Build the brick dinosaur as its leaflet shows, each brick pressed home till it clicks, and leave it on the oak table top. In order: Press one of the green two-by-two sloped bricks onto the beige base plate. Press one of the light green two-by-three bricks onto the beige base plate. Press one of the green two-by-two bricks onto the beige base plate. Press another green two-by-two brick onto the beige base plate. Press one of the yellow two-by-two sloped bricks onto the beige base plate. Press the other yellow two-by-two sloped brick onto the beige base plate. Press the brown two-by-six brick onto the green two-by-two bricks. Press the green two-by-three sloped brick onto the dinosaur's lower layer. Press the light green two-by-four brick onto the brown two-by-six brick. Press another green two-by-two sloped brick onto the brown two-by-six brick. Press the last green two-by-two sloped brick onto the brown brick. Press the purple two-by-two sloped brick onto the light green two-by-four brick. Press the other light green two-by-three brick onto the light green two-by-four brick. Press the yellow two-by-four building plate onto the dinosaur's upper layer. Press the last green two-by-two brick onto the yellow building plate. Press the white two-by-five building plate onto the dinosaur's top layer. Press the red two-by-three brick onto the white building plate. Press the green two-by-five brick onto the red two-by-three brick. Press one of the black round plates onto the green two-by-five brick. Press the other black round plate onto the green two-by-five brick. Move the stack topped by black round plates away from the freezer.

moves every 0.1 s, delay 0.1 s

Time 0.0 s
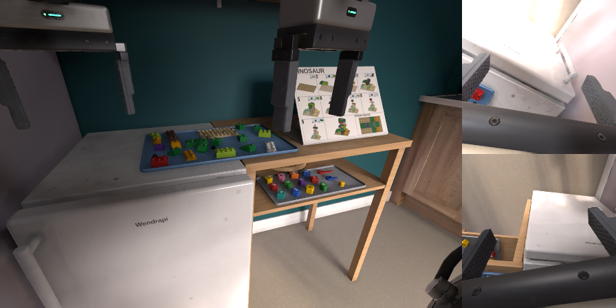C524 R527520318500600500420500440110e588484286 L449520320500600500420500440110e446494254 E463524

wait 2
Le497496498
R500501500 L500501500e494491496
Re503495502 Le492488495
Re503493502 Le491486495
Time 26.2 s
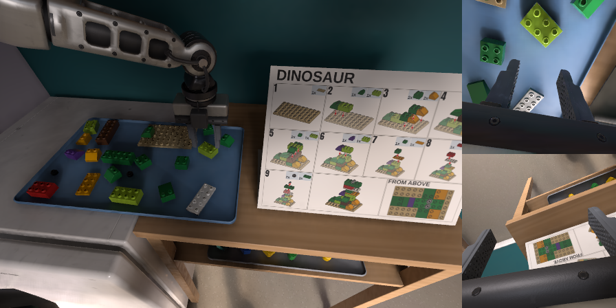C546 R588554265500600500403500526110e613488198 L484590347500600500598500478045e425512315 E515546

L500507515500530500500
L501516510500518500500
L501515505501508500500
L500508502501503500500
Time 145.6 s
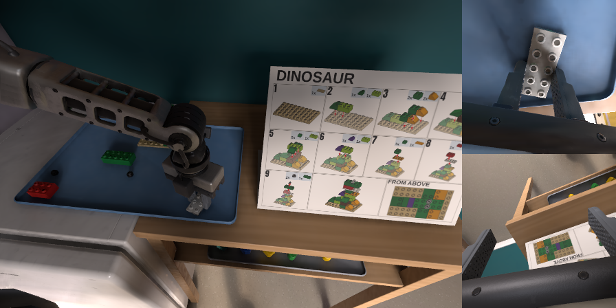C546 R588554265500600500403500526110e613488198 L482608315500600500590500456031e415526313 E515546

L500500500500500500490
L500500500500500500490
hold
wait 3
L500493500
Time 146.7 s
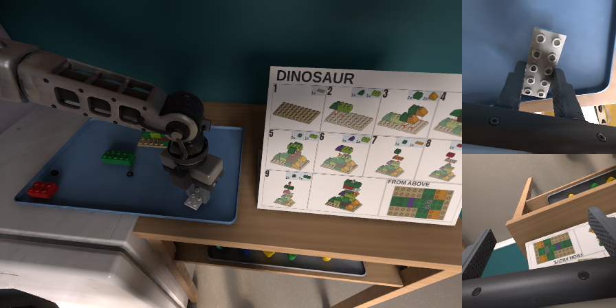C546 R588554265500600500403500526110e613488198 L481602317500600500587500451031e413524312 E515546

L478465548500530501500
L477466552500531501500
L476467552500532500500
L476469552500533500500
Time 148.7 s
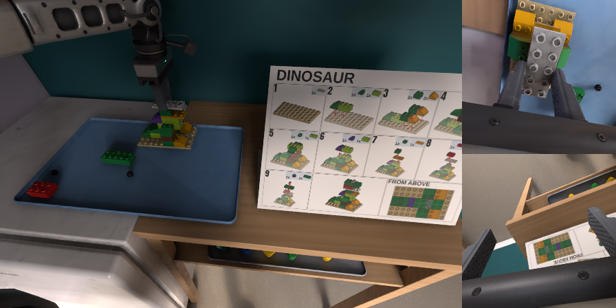C546 R588554265500600500403500526110e613488198 L456579371499600500490500401031e415520313 E515546

L500509500
L500512500
L500512500
L500512500
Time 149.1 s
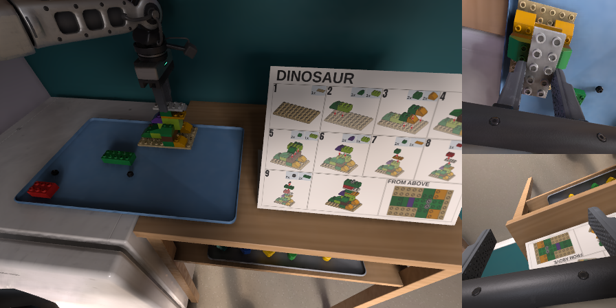C546 R588554265500600500403500526110e613488199 L456580372500600501490501401031e415521313 E515546

L500511500499500500500
L500507500
L500502500
L500501500
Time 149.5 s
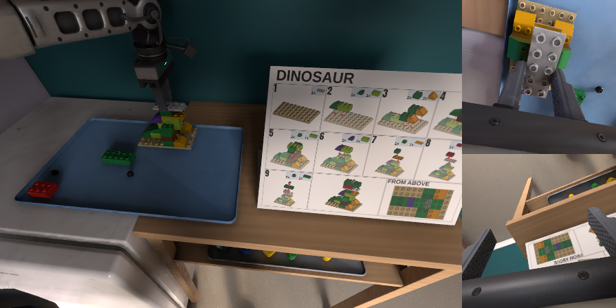C546 R588554265500600500403500526110e613488198 L456580372500600500490500400031e415521313 E515546

hold
hold
L500500500500500500511
L500499500
L500493500
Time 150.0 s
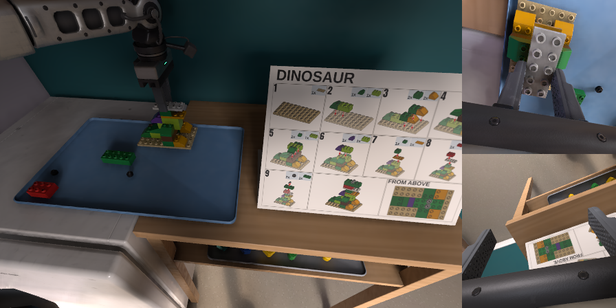C546 R588554265500600500403500526110e613488198 L456580371500600500490500401042e415521313 E515546

L498486499500500500504
L486484490
L472487480
L460494472
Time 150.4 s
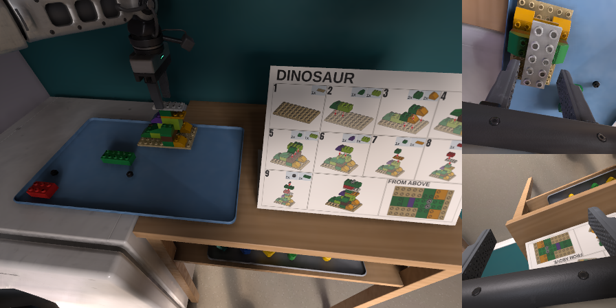C546 R588554265500600500403500526110e613488198 L452575368500600500490500401046e408519308 E515546

L455500467
L453506465e457506463
L452510465499501500500
L453512466
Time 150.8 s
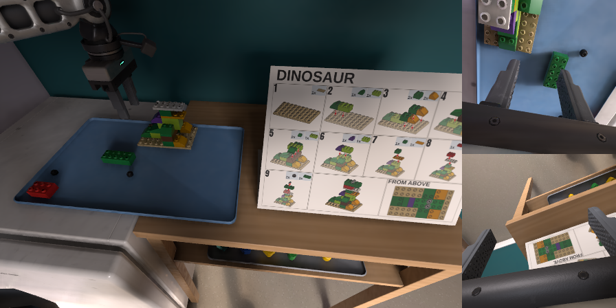C546 R588554265500600500403500526110e613488198 L436575356500600500490500401046e394520297 E515546

L453514466
L453514466
L453513466500501501500
L453513466
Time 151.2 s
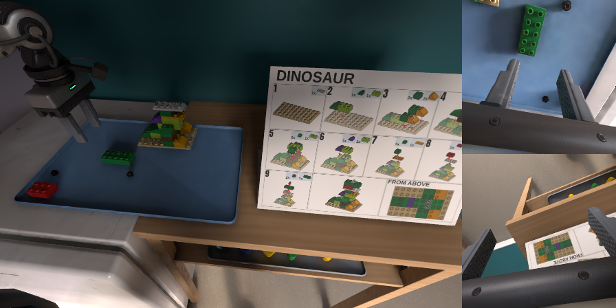C546 R588554265500600500403500526110e613488198 L413582340500600500489500401046e378529274 E515546

L454514466
L455515467e490518454
L459516470e494517459
L472519480e498513475
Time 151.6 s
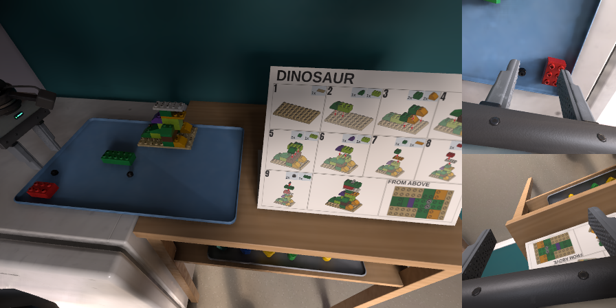C546 R588554265500600500403500526110e613488198 L394588325500600500488500401046e373536254 E515546

L486521490
L495516497
L499508499
L500503500
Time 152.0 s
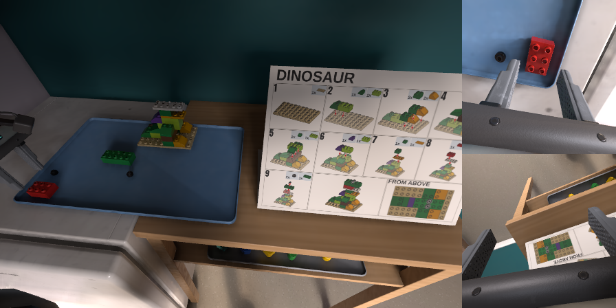C546 R588554265500600500403500526110e613488198 L388594321500600500488500401046e373538251 E515546

hold
hold
hold
L500509500500501500500
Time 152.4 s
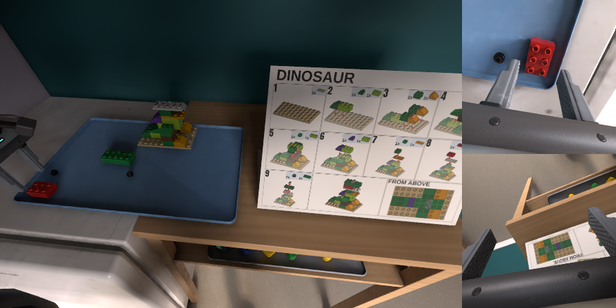C546 R588554265500600500403500526110e613488198 L388595321500600500488500401046e373538251 E515546

L501518500
L500522500
L500520500
L500514500
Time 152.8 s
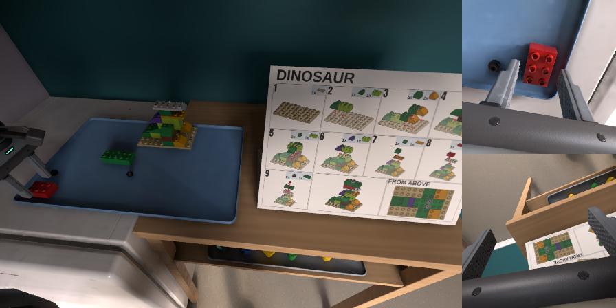C546 R588554265500600500403500526110e613488198 L388602321500600500487500401046e373537251 E515546

L500507500
hold
hold
L501500500500500500460
L501500500500500500460
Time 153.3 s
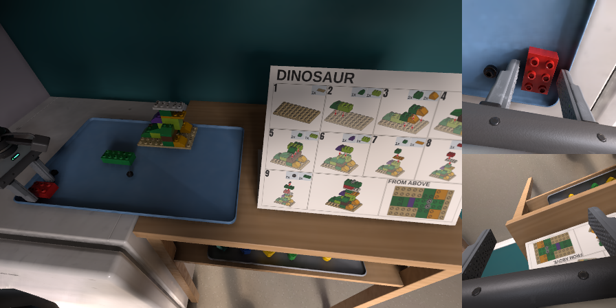C546 R588554265500600500403500526110e613488198 L388605321500600500487500401046e373537252 E515546

L500500500500500500460
hold
hold
L500500500500500500490
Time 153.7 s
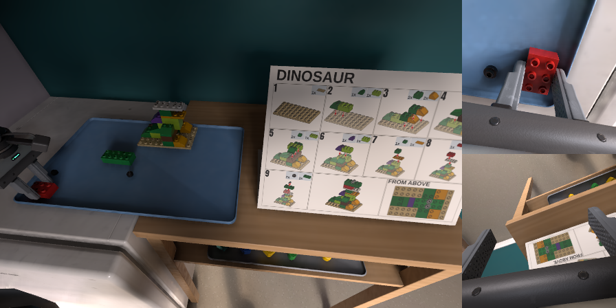C546 R588554265500600500403500526110e613488198 L388605321500600500487500401031e373537252 E515546

L500500500500500500490
L500500500500500500490
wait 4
L500493501
L502486502
L513478509
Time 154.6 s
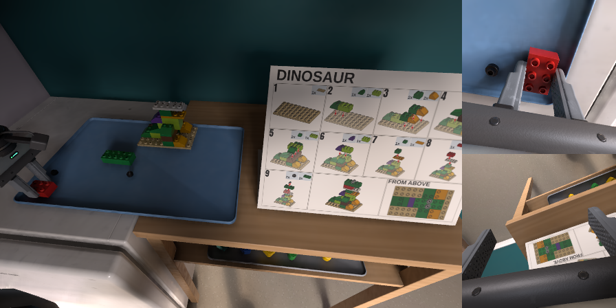C546 R588554265500600500403500526110e613488198 L388603322500600500487500401030e373537252 E515546

L525474518
L536473527
L542475532500499499500
L544477534
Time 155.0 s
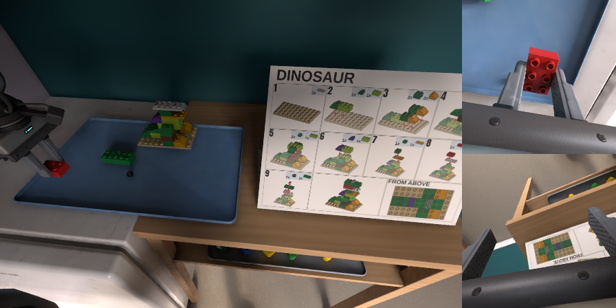C546 R588554265500600500403500526110e613488198 L402591332500600500488500401030e375533265 E515546

L545477534
L545477534e522479546
L545477534500499500500
L544477534
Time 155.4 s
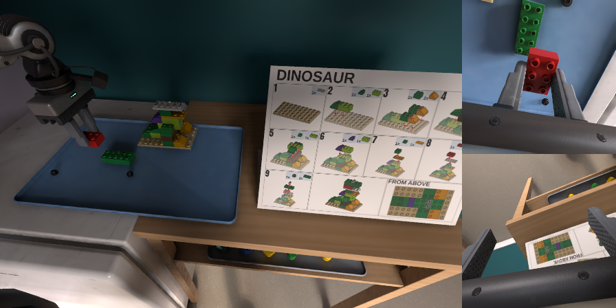C546 R588554265500600500403500526110e613488198 L419583345500600500488500401030e381527280 E515546

L545478533
L545478533
L545479534
L545482534
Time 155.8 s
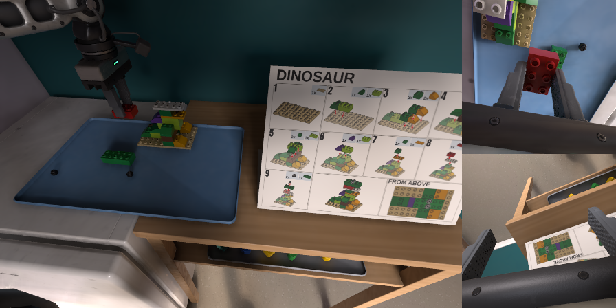C546 R588554265500600500403500526110e613488198 L438573359500600499489499401030e395519298 E515546

L543487532
L531501523
L517513512
L505514505501499500500
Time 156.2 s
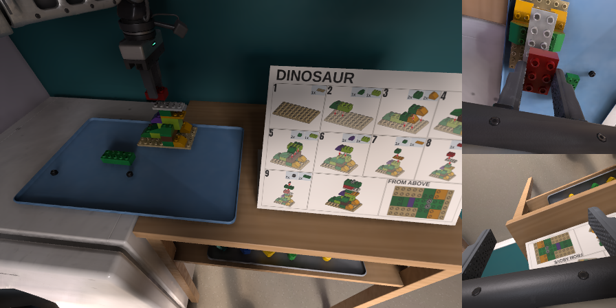C546 R588554265500600500403500526110e613488198 L454572371500600499489499401030e414516311 E515546

L501508502
L500503500500500500500
hold
hold
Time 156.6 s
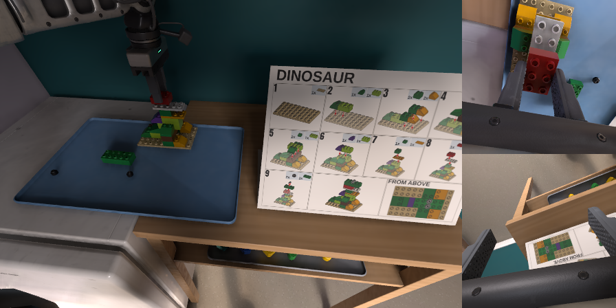C546 R588554265500600500403500526110e613488198 L455574371500600500490500401030e414517312 E515546

L500503500
L500505500
L500505500
L500505500
L500507500
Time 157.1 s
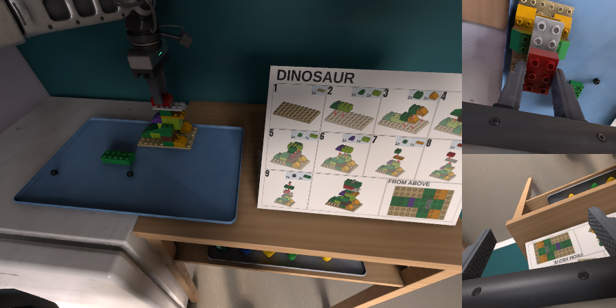C546 R588554265500600500403500526110e613488198 L455575371500600500490500401030e414518312 E515546

L500511500
L500515500
L500518500
hold
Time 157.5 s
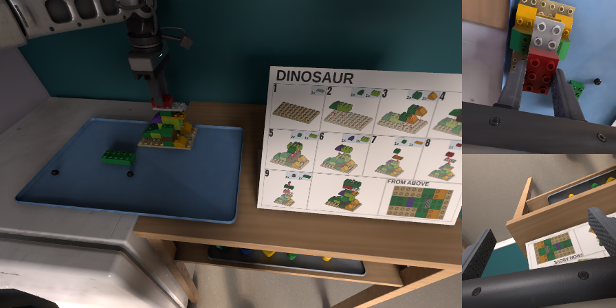C546 R588554265500600500403500526110e613488199 L455576372499600501490501401030e415518313 E515546

hold
L499512500e499499499
L499507500e499498499
L500506500
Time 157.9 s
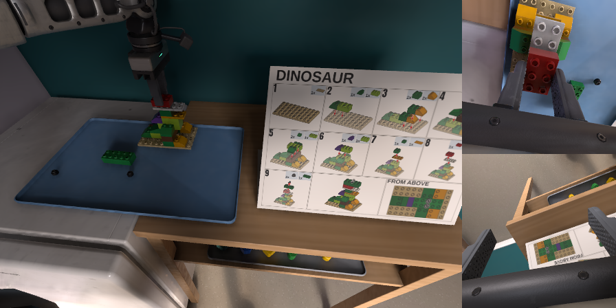C546 R588554265500600500403500526110e613488199 L454575372500600500490500401030e415517312 E515546

hold
L500505500
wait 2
L500501500
L500497500
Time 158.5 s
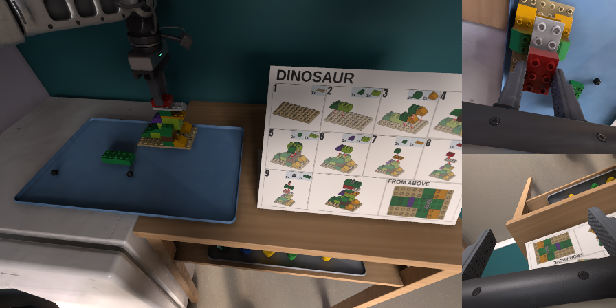C546 R588554265500600500403500526110e613488199 L455576372500600500490500401030e415517312 E515546

hold
L499498500
L499502500
L500505501
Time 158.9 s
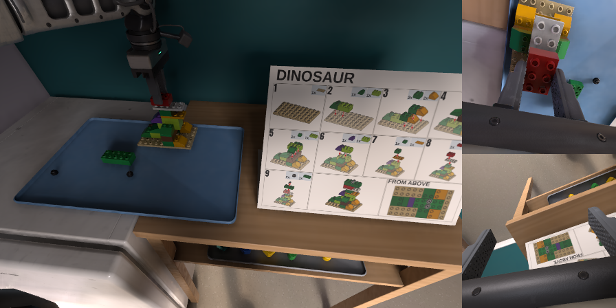C546 R588554265500600500403500526110e613488198 L454575371500600500490500401030e414517312 E515546

L500508500
L500510500
L500514500
L500517500
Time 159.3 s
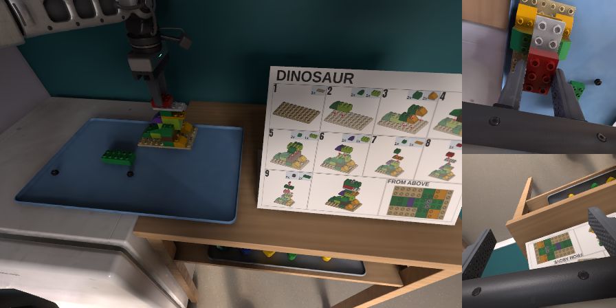C546 R588554265500600500403500526110e613488199 L454576372500600501490501401030e414518312 E515546

hold
hold
L500508500
L500503500
L500502500
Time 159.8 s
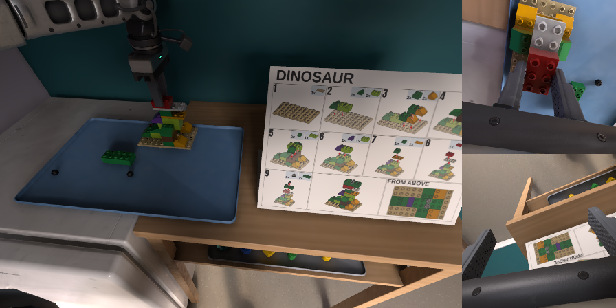C546 R588554265500600500403500526110e613488198 L454577372500600500490500401030e414518312 E515546

hold
L500501499
hold
L500501500500500500511
hold
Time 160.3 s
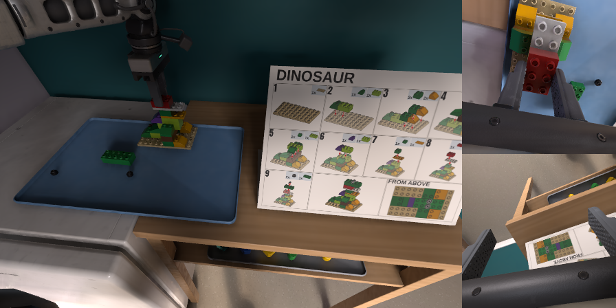C546 R588554265500600500403500526110e613488198 L454577372500600500490500401030e414518312 E515546

L500499500
L500491500
L498484498500500500504
L486482490
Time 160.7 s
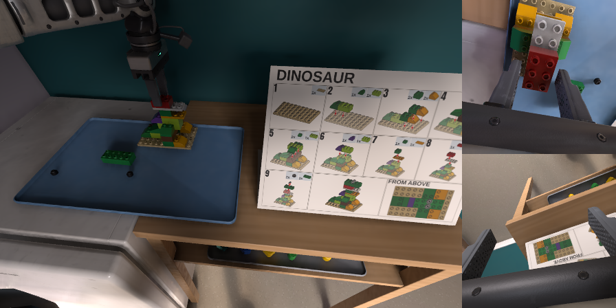C546 R588554265500600500403500526110e613488198 L454573371500600500490500401045e414517311 E515546

L471486481500501500500
L459497473
L454509469500501500500
L455523469499501500500
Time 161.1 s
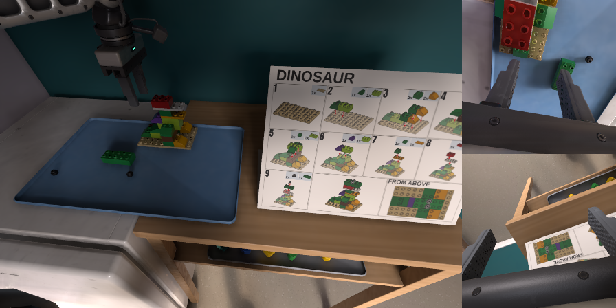C546 R588554265500600500403500526110e613488198 L441571363500600500489500401045e403516305 E515546

L459533472499501500500
L463539475
L467539478500501500500
L478535485
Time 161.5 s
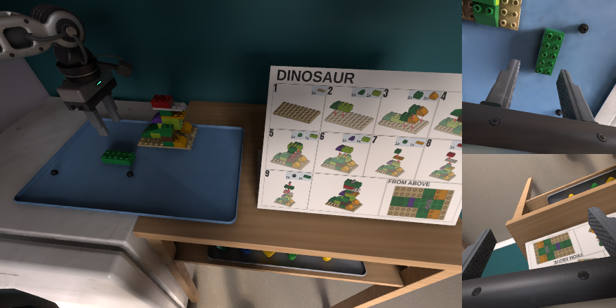C546 R588554265500600500403500526110e613488198 L424585351500600500488500401045e388524291 E515546

L490528493
L497518498
L500509500
hold
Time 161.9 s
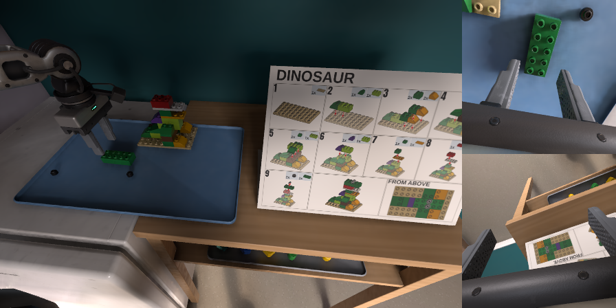C546 R588554265500600500403500526110e613488198 L420595348500600500487500401045e384528286 E515546

hold
hold
L499509500e502497502
L499519500e503500505
L499523501
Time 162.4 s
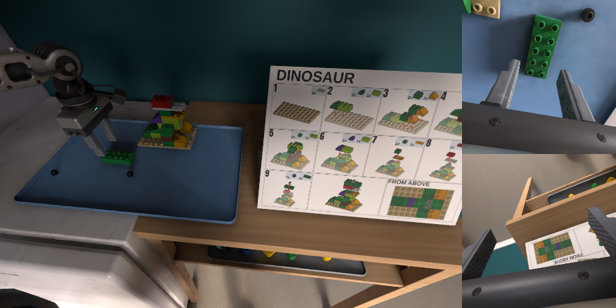C546 R588554265500600500403500526110e613488198 L420597348500600500487500401045e385527287 E515546

L500522500
L500515500
L500508500
hold
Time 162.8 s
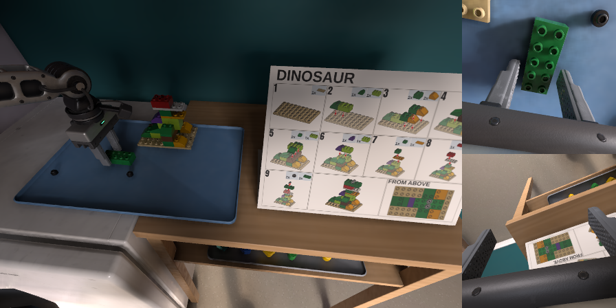C546 R588554265500600500403500526110e613488198 L420606348500600500487500401045e386529288 E515546

hold
L500500500500500500460
L500500500500500500460
L500500500500500500463
